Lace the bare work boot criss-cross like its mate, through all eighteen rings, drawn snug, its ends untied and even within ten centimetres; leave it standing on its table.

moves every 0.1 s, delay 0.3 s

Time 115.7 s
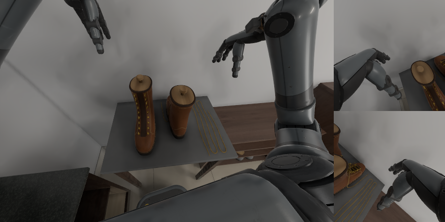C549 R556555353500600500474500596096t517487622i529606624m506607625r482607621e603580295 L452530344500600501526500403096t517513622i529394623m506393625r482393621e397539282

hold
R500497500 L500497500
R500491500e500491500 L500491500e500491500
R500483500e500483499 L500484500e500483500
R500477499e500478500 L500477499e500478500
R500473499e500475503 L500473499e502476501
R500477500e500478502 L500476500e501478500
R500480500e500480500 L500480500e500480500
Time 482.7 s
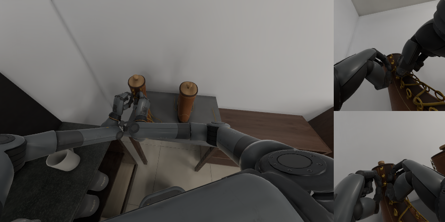C549 R459613371456520588559433545000t517535607i525557608m506544573r487540566e551603305 L449611374557509582508598483000t517460608i524449610m506455565r487458558e393572275

R502499499
R503499497i500502501
R503498494i500500501
R505498490t500498500 L498499499
R510500487i500499500 L495499497
R515502486 L492498495
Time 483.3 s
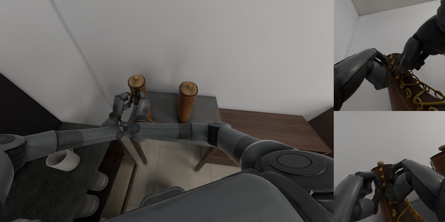C549 R459612370456520588559433545002t517534607i525561609m506544575r487541567e552603305 L449611374557509582508598483000t517460608i524449610m506455565r487458558e393572275

R521505487 L488498494
R525507489e524499497 L486497494
R524508492 L487497495
R519506495 L490498496
R511504497 L494499498
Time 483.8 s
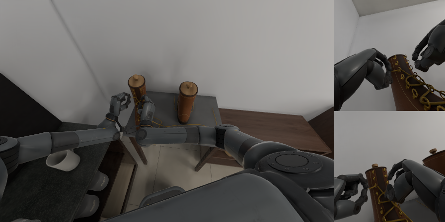C549 R467613363456520587559433545003t517532607i525560609m506544575r487541567e560604303 L445610372557509582508598483000t517460608i524449610m506455565r487458558e391571273

R505502499
hold
L500500500
hold
hold
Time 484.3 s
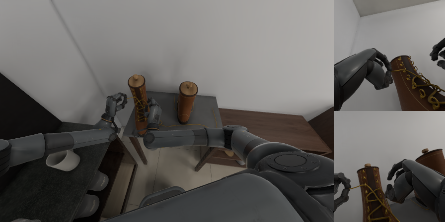C549 R474615361456520587559433545003t517532607i525560609m506544575r487541567e568604301 L441609370557509582508598483000t517460608i524449610m506455565r487458558e389569271

R501501501498498502500t501501501
R502502503496496504500
R504505505493494506500
R506507507491492508500
R507508508489491510500
R507509508488490511500
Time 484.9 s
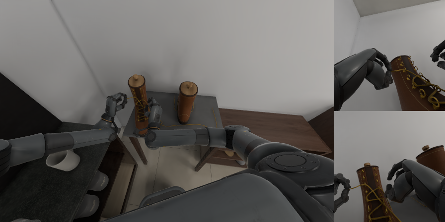C549 R475616361452522585560438550002t518533608i525560609m506544575r487541567e569603301 L441609370557509582508598483000t517460608i524449610m506455565r487458558e389569271

R507509508488490511500
R507508509488490510500e519487501
R507509509488489510500e519485502
R507509509489489511500
R507509508489490510500
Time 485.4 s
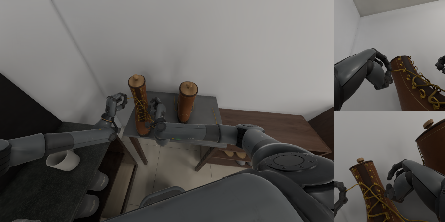C549 R478621365433526570559462571002t518533608i525560609m506544575r487541567e579600300 L441609370557509582508598483000t517460608i524449610m506455565r487458558e389569271

R507509508489490509500
R506508507490492508500
R504506505492494506500
R502503502496496504500
R501501501
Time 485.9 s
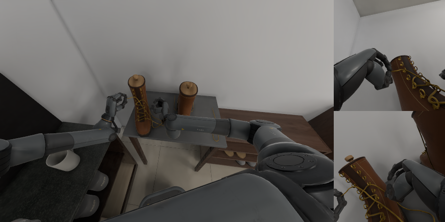C549 R481626369417524550549490586002t518533608i525560609m506544575r487541567e588593300 L441609370557509582508598483000t517460608i524449610m506455565r487458558e389569271

R500501500499500500500
hold
R500500500
hold
Ri500499500
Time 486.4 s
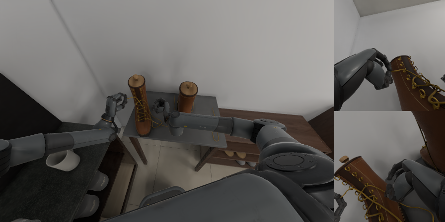C549 R481627370414522545546498589002t518533608i525560609m506544575r487541567e590591300 L441609370557509582508598483000t517460608i524449610m506455565r487458558e389569271

R498501499499497500500
R496503498498494501500
R493506498496492502500
R491508497494490503500
R489506498495492502500
R490504500498495501500
R492503501499497500500
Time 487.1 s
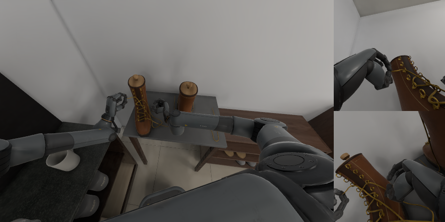C549 R479629369410522538539501592002t518533608i525559609m506544575r487541567e590590300 L441609370557509582508598483000t517460608i524449610m506455565r487458558e389569271

R496501501
R498500500
hold
hold
hold
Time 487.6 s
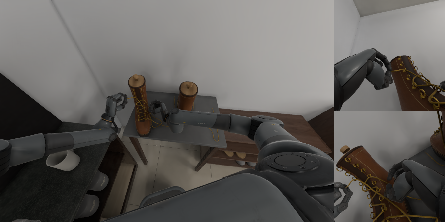C549 R475631369407521529531507595002t518533608i525559609m506544575r487541567e588590302 L441609370557509582508598483000t517460608i524449610m506455565r487458558e389569271

hold
R498500500
R497500501
R497500501
R498500501
R498501501
R498501500
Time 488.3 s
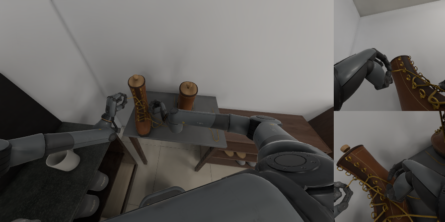C549 R474631369407521529531507595002t518533608i525559609m506544575r487541567e587590303 L441609370557509582508598483000t517460608i524449610m506455565r487458558e389569271

R497500500
R497500500
R498500500
R499500500
hold
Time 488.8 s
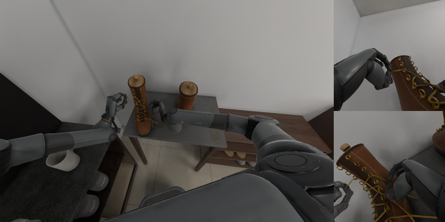C549 R472632370407521529531506595002t518533608i525559609m506544575r487541567e586591303 L441609370557509582508598483000t517460608i524449610m506455565r487458558e389569271

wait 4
Rt500503500i500497500
Rt500505500i500494500
hold
Rt500504499i500494499
Rt500504499
Rt500504500
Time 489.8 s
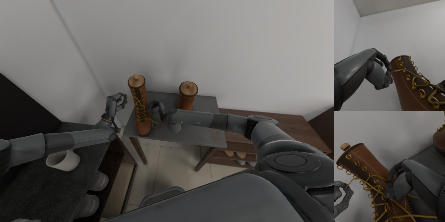C549 R472632370407521529531507595000t518536608i525555610m506544575r487541567e586591303 L441609370557509582508598483000t517460608i524449610m506455565r487458558e389569271

hold
Rt500501499i500497499m500500499r500500499
Rt500501498i500496498m500500497r500500497
Rt500502498
Rm500500497r500500497
Rm500500497r500500497
R501499500m500500497
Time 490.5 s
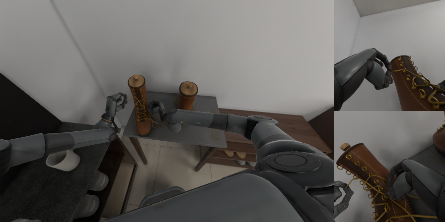C549 R472632370407521529531507595000t517539607i524551609m506544573r487541565e586591303 L441609370557509582508598483000t517460608i524449610m506455565r487458558e389569271

R504499499t501502499
R506499498
R507498498
R506498498
R504499499
Rt500502499i500498499
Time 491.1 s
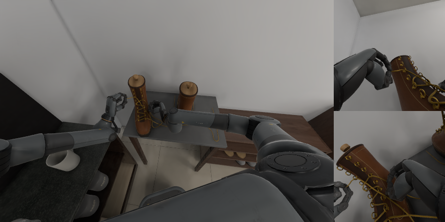C549 R473631369407521529531507595000t517539607i524550609m506544569r487541561e587590303 L441609370557509582508598483000t517460608i524449610m506455565r487458558e389569271

hold
hold
R500500500499500501500t500501499i500499499
R500500501498500502500t500498500i500503500m500500502r500500502
R500501502496499504500t500495500i501508500m500500505r500500505
R500501503495499505500t500494500i501509500m500500505
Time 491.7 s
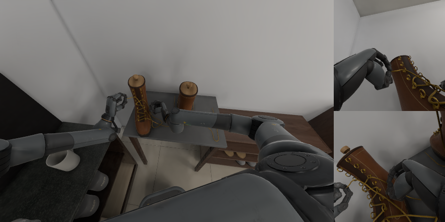C549 R475631369407521529531507595000t517539607i524550609m506544569r487541561e589590302 L441609370557509582508598483000t517460608i524449610m506455565r487458558e389569271

R500501504494499506500m500500504
R499501504494499505500i500502500
R496501503496499504500
R493501503498499503500t501500500
R494501503
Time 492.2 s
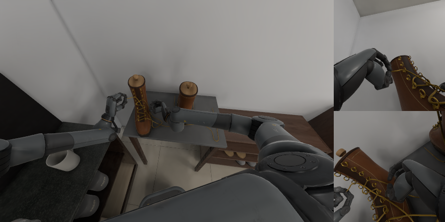C549 R475631370405516526529516594001t517534607i525559609m506544574r487541566e589590302 L441609370557509582508598483000t517460608i524449610m506455565r487458558e389569271

R495500502
hold
hold
hold
R499500500
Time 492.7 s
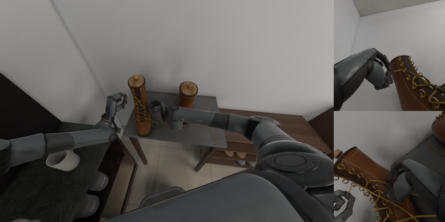C549 R472631372404513524526521594002t518533607i525559608m506544575r487541566e586591303 L441609370557509582508598483000t517460608i524449610m506455565r487458558e389569271

R498500500
R498500500
R498500500
R497500501
R497501501
R497501500
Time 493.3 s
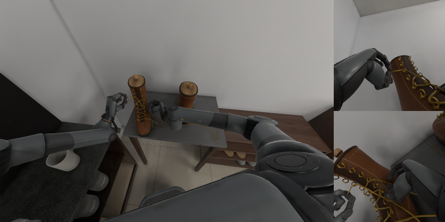C549 R471632372404513524527521594002t518533607i525559608m506544575r487541566e586591303 L441609370557509582508598483000t517460608i524449610m506455565r487458558e389569271

R497500500
R500500500
hold
hold
hold
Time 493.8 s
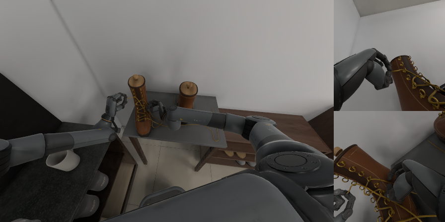C549 R470632372404513524527521594001t518534607i525559608m506544575r487541566e584592304 L441609370557509582508598483000t517460608i524449610m506455565r487458558e389569271

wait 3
Rt499500501
R499499500
hold
Rt500501501
Rt500504500i499496500
hold
Rt500504500i499496500
Rt500503500i499495500
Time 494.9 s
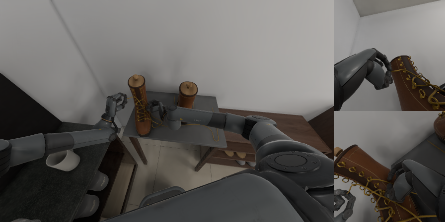C549 R470632372404513524527521594001t517534607i525559608m506544575r487541566e584592304 L441609370557509582508598483000t517460608i524449610m506455565r487458558e389569271

Rt500503500
R499501501t500503500i500496500
Rt500504500i500495499
hold
Rt500504500
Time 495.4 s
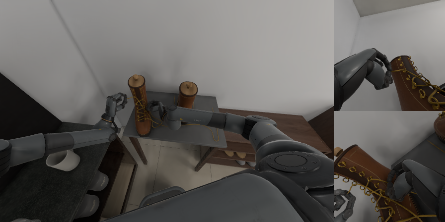C549 R470632372404513524527521594000t517538607i524552609m506544575r487541566e584592304 L441609370557509582508598483000t517460608i524449610m506455565r487458558e389569271

Rt500502498i500497498m500500499
Rt501504498i500495497m500500497r500500498
Rr500500497
Rm500500497
R499500499t500505498m500500497r500500497
R501500499m500500497r500500497
R503499497m500500497
R506497495i500496497m500500497r500500497 L500498500
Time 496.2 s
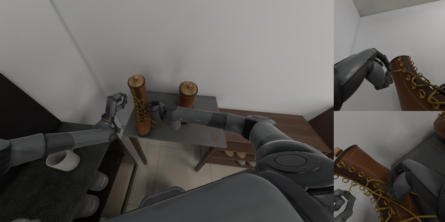C549 R470632372404513524527521594000t518539608i524551609m506544572r487541564e584592304 L441609370557509582508598483000t517460608i524449610m506455565r487458558e389569271

R505493491t500503498i500497498m500500497r500501498 L500494499502500502500
R503490488m500500499r500501499 L499490498503500504500
R499488484r500500501 L497483498505500507500
R496488483m500500501 L496477498507500510500
R493488484m500500501 L496473497509500512500
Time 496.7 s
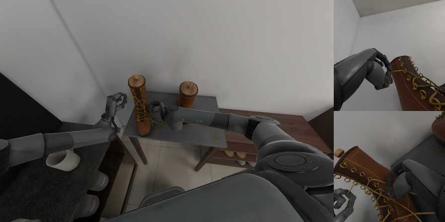C549 R472630370404513524527521594000t517539608i524551609m506544567r487541560e587591303 L441608370557509582507598484000t517460608i524449610m506455565r487458558e389569271

R493488486m500500501 L496470497511500514500e492479495
R494491490 L497469497511500515500e493477496
R496495494 L498469496511500515500e493478494
R498498497 L497469496511500515500e493479492
Rr500500501 L497470497512500515500e494480490
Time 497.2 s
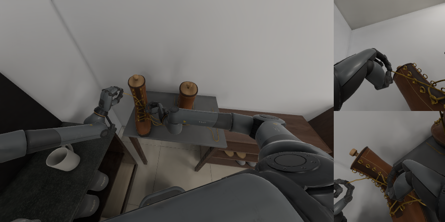C549 R470624362404513524527521594000t517539608i524551609m506544568r487541560e589589303 L439595369555508583488599499000t517460608i524449610m506455565r487458558e384560268

L498469497512500515500e495479491
L499468497511500515500
L499467497511500515500
L500466497511500515500
L501464497511501515500
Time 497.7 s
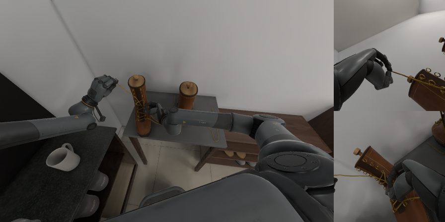C549 R469623360404513524527521594000t517539608i524551609m506544568r487541561e589588303 L438578367552505585460590519000t517460608i524449610m506455565r487458558e381548263

L501462498511501515500e499478491
L502460499511500514500
L502459498510500513500
L501456497507500510500
L500452496504500507500
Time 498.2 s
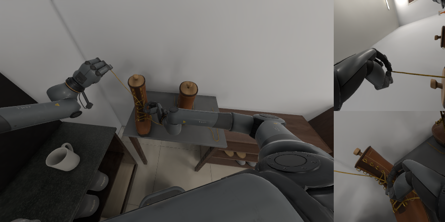C549 R469622360404513524527521594000t517539608i524551609m506544568r487541561e589588303 L438559366551501586437569537000t517460608i524449610m506455565r487458558e379537257

L500451494502501504500e501480487
L499450494501501503500
L499450495500500503500
L498450495500500502500
L498450494500500502500
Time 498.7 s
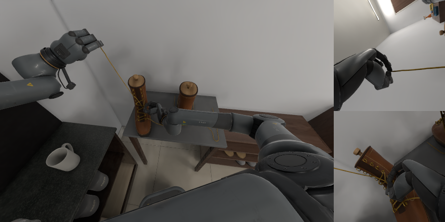C549 R469623360404513524527521594000t517539608i524551609m506544568r487541561e589589303 L439535364551500586427553544000t517460608i524449610m506455565r487458558e378527250

L498451494500500502500e505484493
L499457495501500502500
L500465496501500502500
L499478498500500501500
L499490499
